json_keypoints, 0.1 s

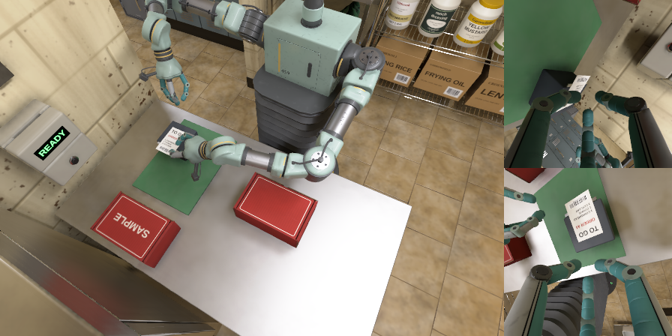R 401 -331 199, 28 25 -93, -69 -62 -37, 24, tips 0 -20 146, 17 10 146, -17 10 147. L 550 -219 147, 12 -86 -50, 89 -12 43, 26, tips 0 21 147, 18 -10 146, -18 -10 146. Base. Camera 828 348 985, -37 -31 -88, -55 83 -7
{"right": {"points": [367.4, -361.4, 310.1, 416.0, -317.5, 207.2, 385.5, -344.8, 190.6], "thumb": [0.0, -20.1, 146.4], "index": [17.3, 10.2, 146.4], "middle": [-17.3, 10.1, 146.5]}, "left": {"points": [535.5, -116.1, 206.7, 570.7, -221.9, 157.0, 529.9, -216.4, 137.3], "thumb": [0.0, 21.1, 146.9], "index": [18.1, -10.2, 146.3], "middle": [-17.9, -10.3, 146.0]}, "base": [0.0, 0.0, 0.000]}

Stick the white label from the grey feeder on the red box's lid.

{"right": {"points": [367.4, -361.5, 310.2, 416.1, -317.5, 207.3, 385.5, -345.0, 190.6], "thumb": [0.0, -20.0, 146.2], "index": [17.5, 10.4, 146.5], "middle": [-17.6, 10.4, 146.7]}, "left": {"points": [535.1, -117.7, 199.1, 570.8, -224.3, 151.3, 529.3, -219.0, 131.0], "thumb": [0.0, 21.3, 146.9], "index": [18.9, -10.7, 146.5], "middle": [-19.0, -10.8, 146.2]}, "base": [0.0, -0.2, -0.001]}
